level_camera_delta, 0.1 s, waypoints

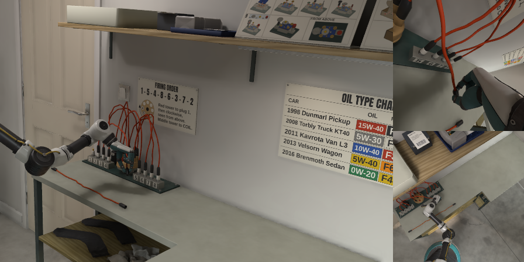R -274 685 1881, 16 95 -28, 97 -10 22, 2, tips 15 35 124, 17 60 126, 7 45 63, -10 43 56, -22 42 51. Base. Camera 1595, 2 25 97, 100 -6 0

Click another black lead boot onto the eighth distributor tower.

R485484528529508504498t502518493i502482493m500499501r500500500l500500500 B500499500
